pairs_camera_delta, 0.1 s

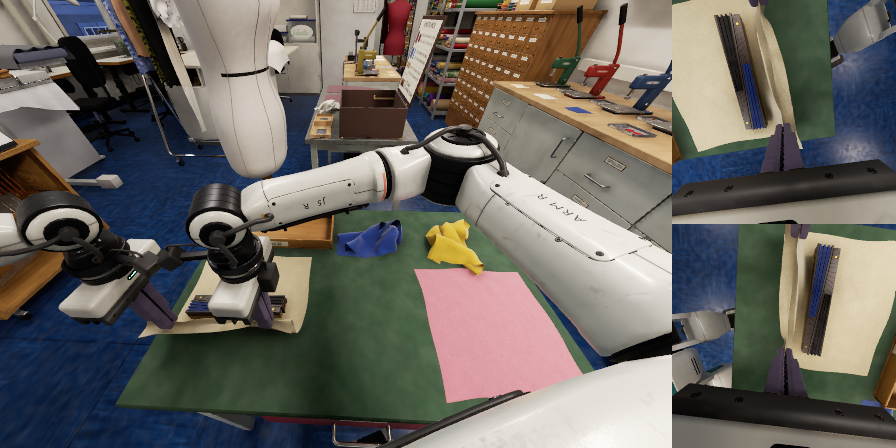R -136 185 434, 0 75 66, 4 -66 75, 2. L -336 191 444, 1 76 65, -4 65 -75, 2. Base. Head -17 43. Camera 1298, 0 -73 -68

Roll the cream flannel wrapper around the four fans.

R: position x=+1 y=-19 z=+10 rotation rx=-1.5 ry=+0.0 rz=+0.0 grip=-1 | L: position x=+1 y=-15 z=+9 rotation rx=-1.5 ry=-0.3 rz=+0.4 grip=-1 | base forward=+0 left=+0 turn_left=+0.0
